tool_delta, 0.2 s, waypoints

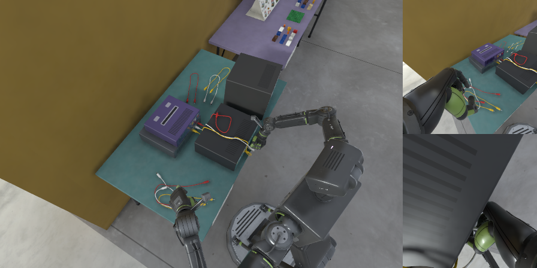R 297 1354 691, -60 55 -58, 38 83 40, 1, tips 15 35 106, 19 57 109, 7 45 62, -10 43 56, -22 42 51. L -51 972 284, 30 91 30, 70 1 -71, 11, tips 18 -28 106, 17 -66 108, 7 -43 74, -10 -40 66, -21 -40 59. Base. Camera 1391, 0 86 51, 100 0 0

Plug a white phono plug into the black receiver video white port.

R511498501498500506499t506517491i504482487m500500500r500500500l501500501 L500499500500500500501t500500500i500500500m500500500l500500500 B500500500
